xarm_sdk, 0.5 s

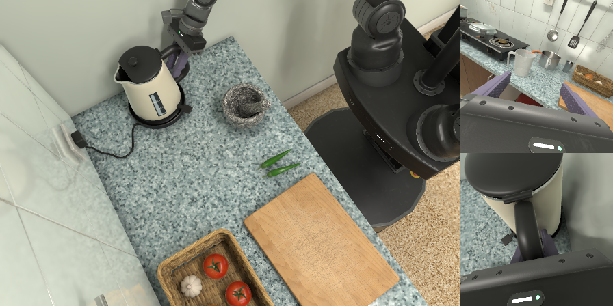R 600 -415 116, 56 7 -83, 10 -99 -1, 24. L 157 496 239, 88 37 -29, 41 -91 7, 110. Camera 745 252 1096, -15 -33 -93, -86 50 -4
right.set_servo_cartesian([600.5, -415.3, 116.2, -179.4, -34.4, 5.5])
right.set_gripper_position(182)
left.set_servo_cartesian([157.2, 496.2, 239.2, 167.4, -72.6, 36.1])
left.set_gripper_position(850)

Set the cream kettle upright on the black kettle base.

right.set_servo_cartesian([600.0, -413.3, 110.1, -179.9, -34.9, 6.0])
right.set_gripper_position(337)
left.set_servo_cartesian([156.0, 497.2, 239.0, 167.0, -72.6, 36.4])
